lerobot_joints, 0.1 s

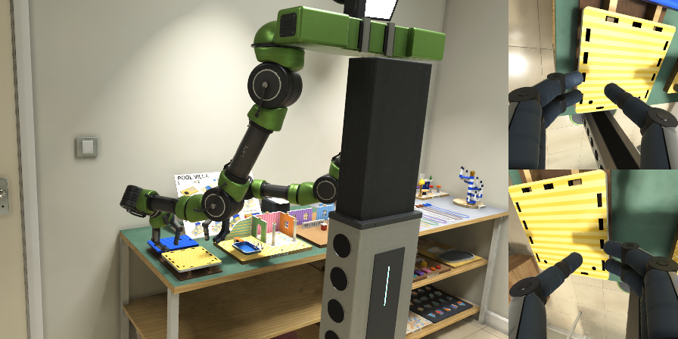R joints -29 18 70 57 -64 104, 514 159 104, 0 34 -94, -1 -94 -34, 24, tips 0 -21 146, 12 20 146, -12 20 147. L joints 30 17 72 56 -112 72, 517 329 105, 5 -32 -95, 3 -95 32, 24, tips 0 21 145, 12 -20 146, -12 -19 146. Torso joints 744. Base. Camera -856 921 680, 81 -56 -19, -56 -83 5
{"right_j1.pos": -28.7, "right_j2.pos": 18.0, "right_j3.pos": 69.9, "right_j4.pos": 57.3, "right_j5.pos": -64.0, "right_j6.pos": 103.7, "right_grip.pos": 19, "right_thumb_x.pos": 0.0, "right_thumb_y.pos": -20.9, "right_thumb_z.pos": 145.6, "right_index_x.pos": 11.5, "right_index_y.pos": 19.8, "right_index_z.pos": 146.3, "right_middle_x.pos": -11.5, "right_middle_y.pos": 19.9, "right_middle_z.pos": 146.6, "left_j1.pos": 30.3, "left_j2.pos": 17.2, "left_j3.pos": 71.6, "left_j4.pos": 55.6, "left_j5.pos": -111.6, "left_j6.pos": 72.1, "left_grip.pos": 19, "left_thumb_x.pos": 0.0, "left_thumb_y.pos": 21.2, "left_thumb_z.pos": 145.3, "left_index_x.pos": 11.5, "left_index_y.pos": -19.7, "left_index_z.pos": 146.1, "left_middle_x.pos": -11.5, "left_middle_y.pos": -19.5, "left_middle_z.pos": 146.2, "t1.pos": 744.3, "forward.pos": 0.0, "left.pos": 0.0, "turn_left.pos": 0.0}

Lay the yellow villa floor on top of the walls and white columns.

{"right_j1.pos": -28.5, "right_j2.pos": 19.0, "right_j3.pos": 64.0, "right_j4.pos": 59.5, "right_j5.pos": -61.8, "right_j6.pos": 99.0, "right_grip.pos": 19, "right_thumb_x.pos": 0.0, "right_thumb_y.pos": -21.1, "right_thumb_z.pos": 145.7, "right_index_x.pos": 11.5, "right_index_y.pos": 19.5, "right_index_z.pos": 146.3, "right_middle_x.pos": -11.5, "right_middle_y.pos": 20.1, "right_middle_z.pos": 146.7, "left_j1.pos": 29.7, "left_j2.pos": 20.7, "left_j3.pos": 61.9, "left_j4.pos": 53.7, "left_j5.pos": -111.3, "left_j6.pos": 67.2, "left_grip.pos": 19, "left_thumb_x.pos": 0.0, "left_thumb_y.pos": 21.6, "left_thumb_z.pos": 145.2, "left_index_x.pos": 11.5, "left_index_y.pos": -19.8, "left_index_z.pos": 146.1, "left_middle_x.pos": -11.5, "left_middle_y.pos": -19.6, "left_middle_z.pos": 146.2, "t1.pos": 744.3, "forward.pos": -0.2, "left.pos": 0.2, "turn_left.pos": 0.0}
